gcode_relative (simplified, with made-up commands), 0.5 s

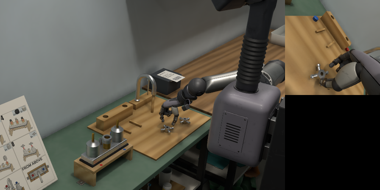R 396 -283 56, 0 0 -100, 100 -1 0, 20, tips 13 17 105, 13 62 106, 5 36 63, -8 34 56. Base. Camera -210 1127 928, 41 -79 -45, -87 -49 7

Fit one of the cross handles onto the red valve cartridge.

G91 G1 X1.1 Y-0.1 Z-21.5 A-0.3 B0.4 C4.0 S19.0
